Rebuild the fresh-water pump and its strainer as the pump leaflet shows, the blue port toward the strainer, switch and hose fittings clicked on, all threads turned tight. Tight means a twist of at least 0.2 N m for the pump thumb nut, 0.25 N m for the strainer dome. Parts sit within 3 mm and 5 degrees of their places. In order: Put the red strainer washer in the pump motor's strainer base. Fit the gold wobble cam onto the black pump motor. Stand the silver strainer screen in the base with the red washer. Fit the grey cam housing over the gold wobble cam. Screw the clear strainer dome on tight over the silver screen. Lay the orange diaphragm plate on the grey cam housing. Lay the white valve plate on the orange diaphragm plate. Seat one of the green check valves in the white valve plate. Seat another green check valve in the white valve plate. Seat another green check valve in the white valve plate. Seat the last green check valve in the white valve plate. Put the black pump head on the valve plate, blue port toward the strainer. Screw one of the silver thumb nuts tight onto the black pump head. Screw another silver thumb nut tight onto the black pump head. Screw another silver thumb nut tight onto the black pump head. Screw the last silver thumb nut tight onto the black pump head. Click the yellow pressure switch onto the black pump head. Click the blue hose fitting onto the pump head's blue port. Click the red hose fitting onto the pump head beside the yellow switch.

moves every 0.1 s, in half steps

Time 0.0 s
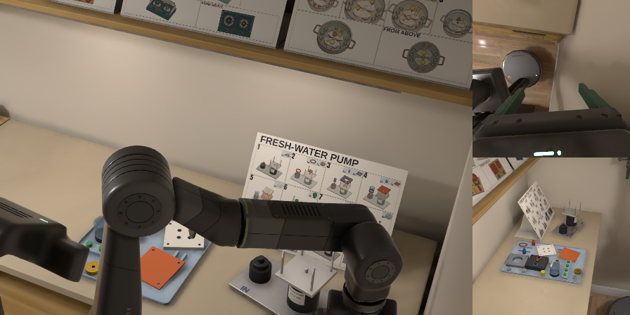C534 R556726440500600500598500480110e468640440

R498498501
B502503500
B509512499
B517524497
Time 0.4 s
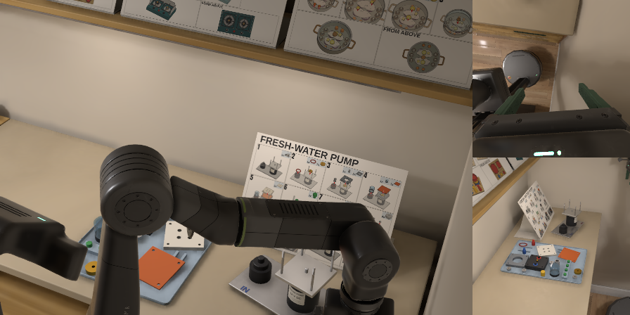C534 R554726442499600500598501480110e466640442

B525536496
B531544495
B534548494
B535548494
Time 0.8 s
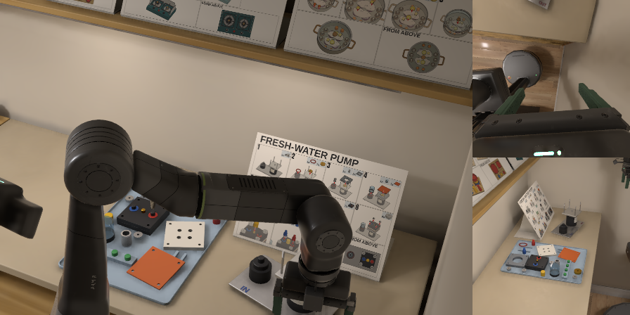C534 R538726458500600500598500478110e451639457

B533546495
B529541495
B523533496
B516522498
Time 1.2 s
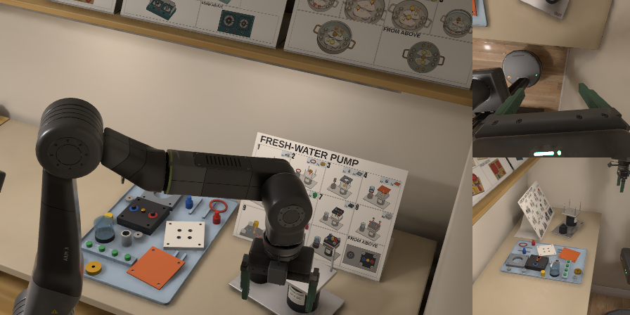C534 R524726471500600500597500477110e437640473

B507510499
hold
hold
R499500498
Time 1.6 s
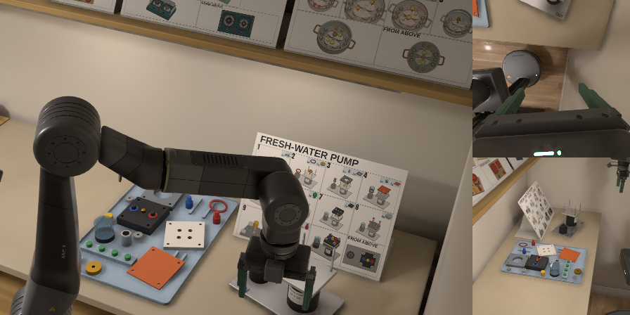C534 R524726472500600500597500477110e435640475

hold
hold
hold
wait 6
R496498501
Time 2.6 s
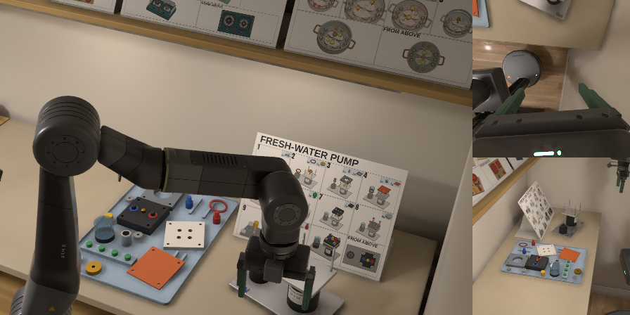C534 R524726472500600500597500477110e435640475

hold
hold
hold
R494506521500506500463
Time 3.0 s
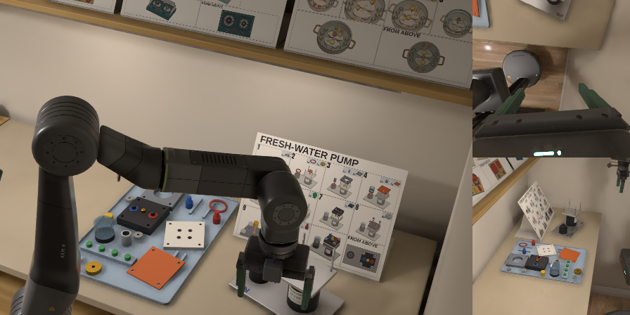C534 R523726472500600500597500477110e435640475

R492514547500510500500
R487522575500516500500
R484528593500522500500
R481530605502524501500
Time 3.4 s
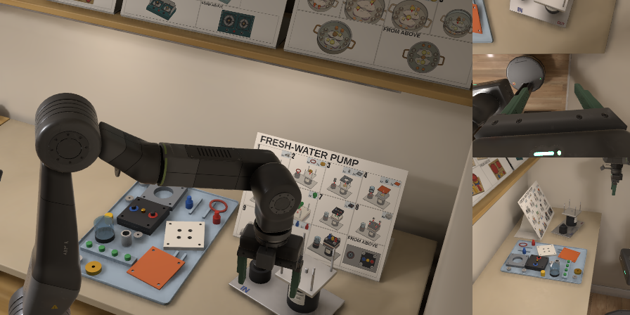C534 R521730486500600500594500466082e435640479

R480530606502526501500
R482532607502526501500
R482532607502526499500
R482532609502524499500
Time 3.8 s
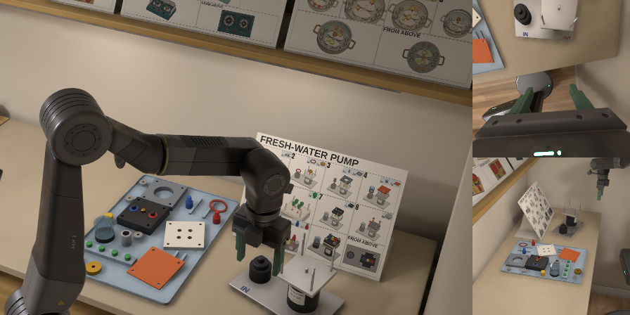C534 R518738509500600500586500448073e437641485

R480532608502524501495
R480532606504526501500
R482532607504526501500
R482532607502526499500
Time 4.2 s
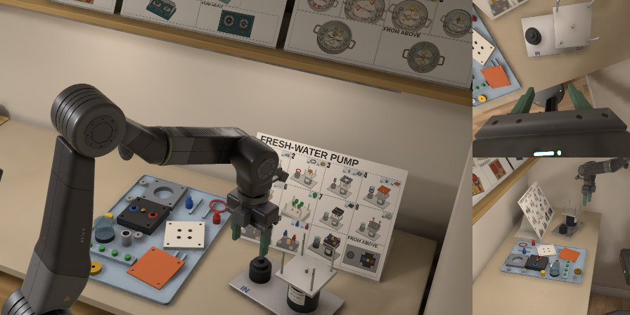C534 R514745532500600502574501433068e441643495

R482532607502526501500
R482530607502524501500
R483532605502524499500
R483534605502526499500
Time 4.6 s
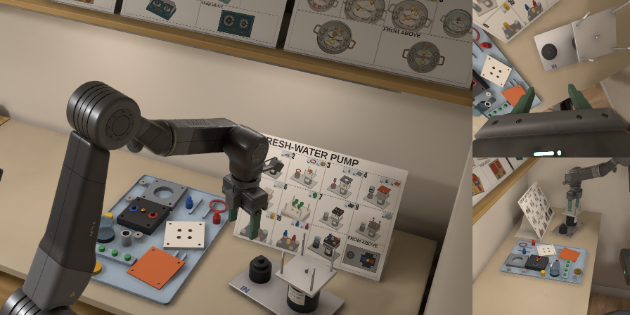C534 R511752556500600502561501420068e444648507

R483534605502526499500
R483534605502524501500
R481532605502524501500
R483532605502526499500
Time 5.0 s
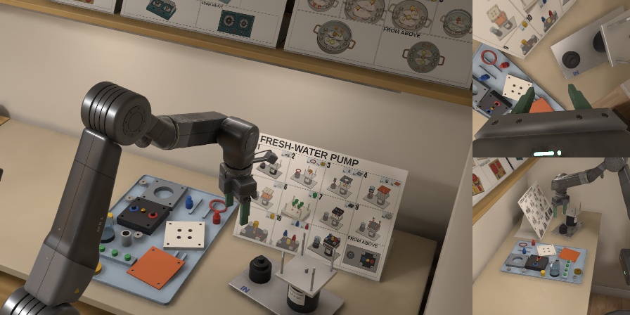C534 R507759579500600502544502410068e447656522

R483534603502526499500
R481534603504524499500
R481532603504524499500
R483532605502526499500
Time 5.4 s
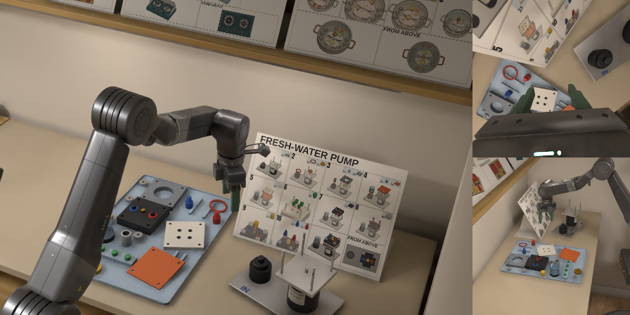C534 R503767601502600503527503404068e448666536

R483534605502526501500
R483534603502524501500
R484534601502524499500
R483536595502524499500
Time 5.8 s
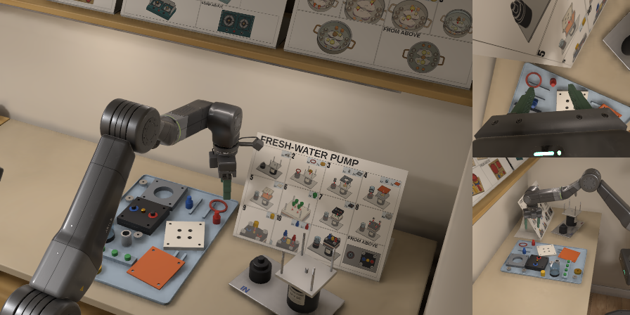C534 R500775624503600503508503400068e448682552

R485540581502522499500
R490536553502514499500
R495530526
R498514508
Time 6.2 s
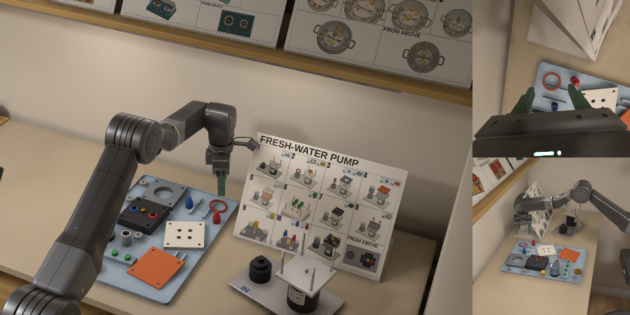C534 R498783637504600503497503400068e448695560

hold
hold
R499500498500500500500
hold
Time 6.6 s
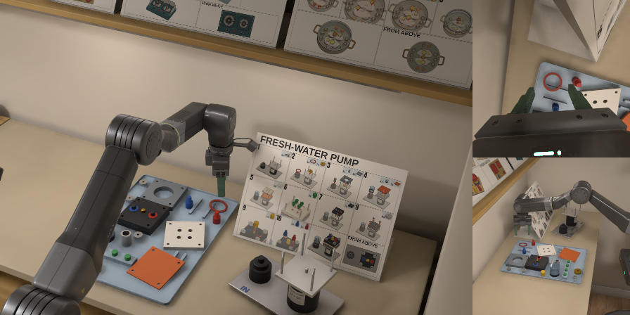C534 R498783637503600504497504400068e448695561

hold
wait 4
R499496496
hold
hold
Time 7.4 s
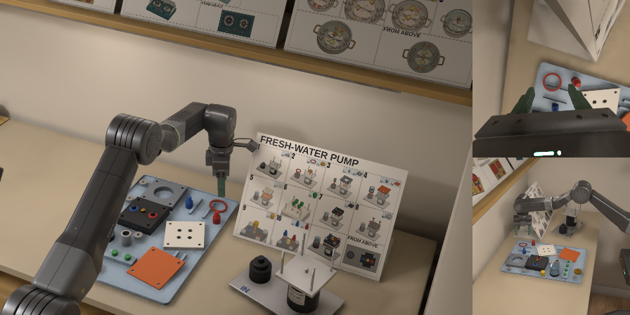C534 R498783637504600504497504400068e448695561

hold
R499502498501496498500
R499504498499492498500
R498506499498488493500
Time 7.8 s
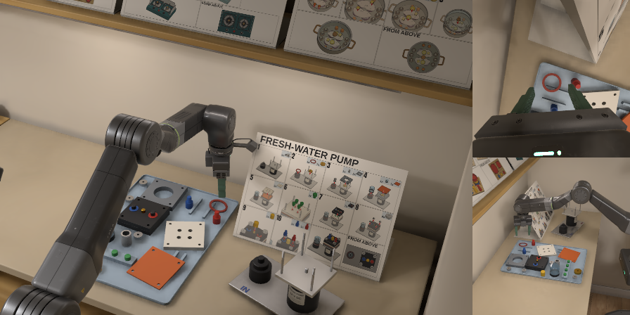C534 R498784637505600503501503400068e448695561

R500510500498482491500
R501514498499476489500
R501518498499474487500
R498526499499478489500
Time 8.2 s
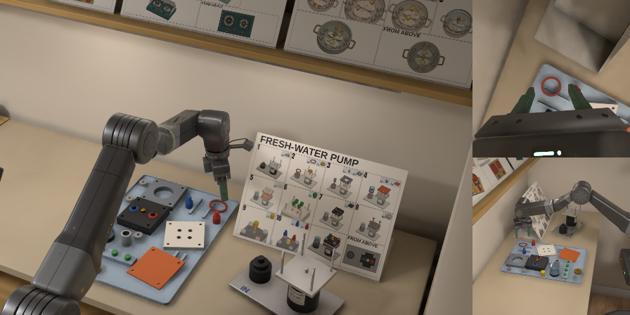C534 R498788637512599504518501402068e446695561

R498532499500486494500
R498530499501492496500
R498522499
R499510498500500500500
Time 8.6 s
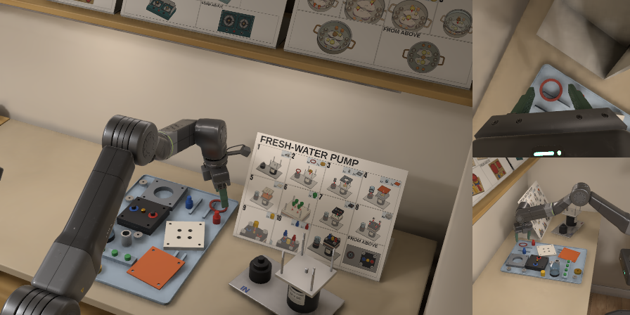C534 R498794637514599504524501403068e446697563

hold
hold
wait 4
R496512499
R492524500502500499500
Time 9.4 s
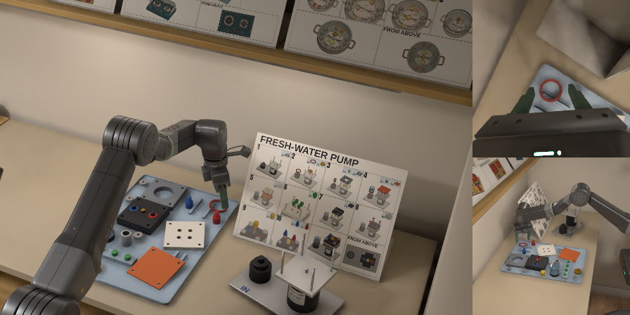C534 R498795637514599504523501403068e446698563

R492528500
R494522498502500501500
R496514499502500501500
R498504499502500501472
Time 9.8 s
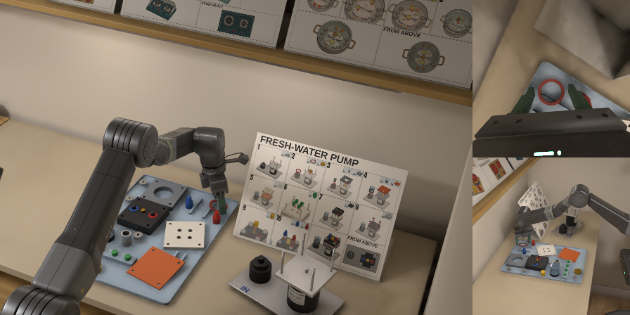C534 R497800637514599505523502403068e445700564

hold
hold
hold
hold
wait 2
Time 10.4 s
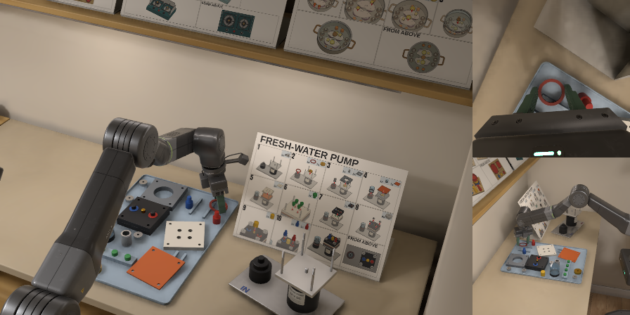C534 R497800637514599506523502403053e446700564

R499482498
R499464496
R497442481501500498500
R494434461499500496500
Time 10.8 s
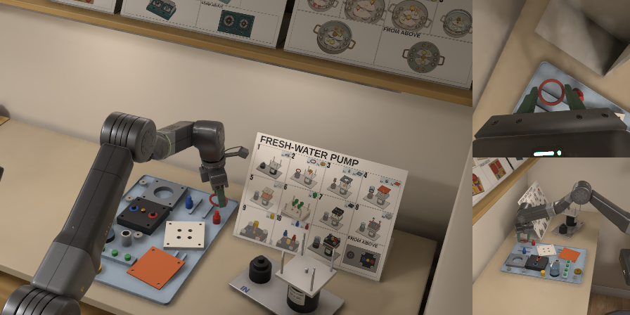C534 R497792635515599506523502403053e445694561

R491444431500500494500
R494464405500500494500
R507476394
R522478394501500496500
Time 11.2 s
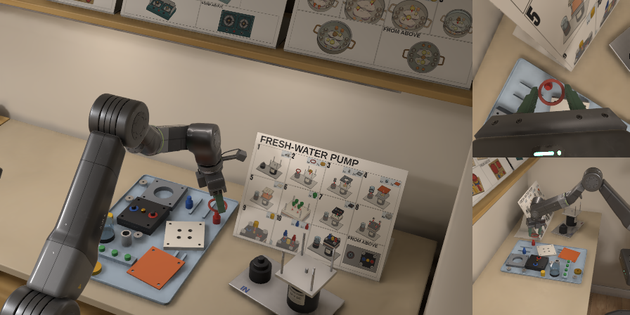C534 R497784615519598507523502403053e443677550

R535480398500500494500
R542478402500500494500
R550478404500502494500
R552478404500502494500
